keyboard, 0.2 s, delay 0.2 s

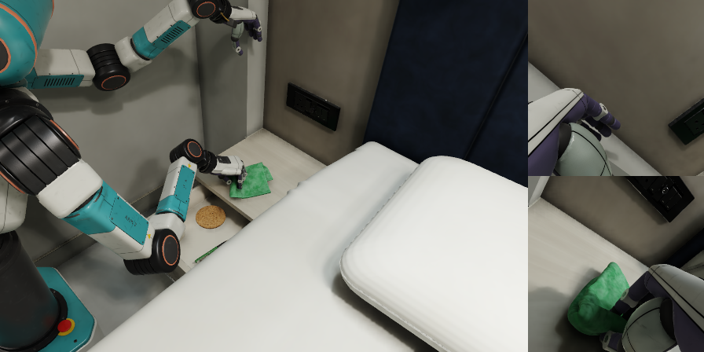R -56 894 923, 21 97 9, 90 -23 38, 6, tips 15 36 122, 21 56 121, 4 57 124, -13 49 120, -28 51 106. L -23 523 1110, 18 97 19, -66 26 -70, 60, tips 15 -10 122, 21 -85 123, 4 -85 123, -12 -86 120, -27 -87 105. Camera 1035, 3 69 73, 100 -4 0

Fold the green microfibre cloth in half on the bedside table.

R> d3 r8 w2 x6
